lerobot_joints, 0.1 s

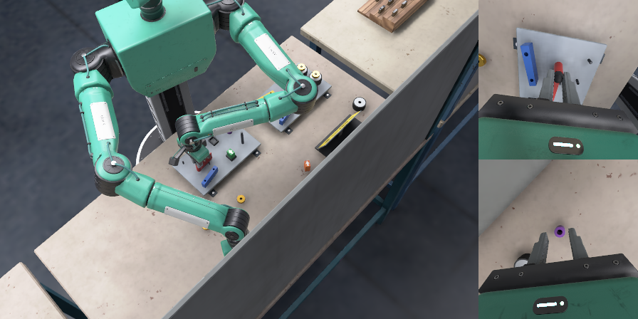R joints 92 14 -108 60 -94 67 -117, 793 -101 927, 28 -5 -96, -24 -97 -2, 36. L joints 82 9 -90 112 81 -91 28, 405 -72 946, 0 0 -100, -96 -27 0, 15. Torso joints 647. Camera 1210 -255 2420, -44 19 -88, 48 87 -6
{"right_j1.pos": 91.9, "right_j2.pos": 14.0, "right_j3.pos": -107.7, "right_j4.pos": 60.0, "right_j5.pos": -94.2, "right_j6.pos": 67.2, "right_j7.pos": -116.8, "right_grip.pos": 32, "left_j1.pos": 81.7, "left_j2.pos": 9.0, "left_j3.pos": -90.5, "left_j4.pos": 111.8, "left_j5.pos": 81.3, "left_j6.pos": -91.4, "left_j7.pos": 28.4, "left_grip.pos": 13, "t1.pos": 647.0}

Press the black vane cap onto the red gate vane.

{"right_j1.pos": 91.9, "right_j2.pos": 13.9, "right_j3.pos": -107.6, "right_j4.pos": 59.7, "right_j5.pos": -94.0, "right_j6.pos": 67.3, "right_j7.pos": -117.1, "right_grip.pos": 32, "left_j1.pos": 80.7, "left_j2.pos": 9.1, "left_j3.pos": -91.6, "left_j4.pos": 111.4, "left_j5.pos": 80.4, "left_j6.pos": -90.7, "left_j7.pos": 28.0, "left_grip.pos": 0, "t1.pos": 645.2}
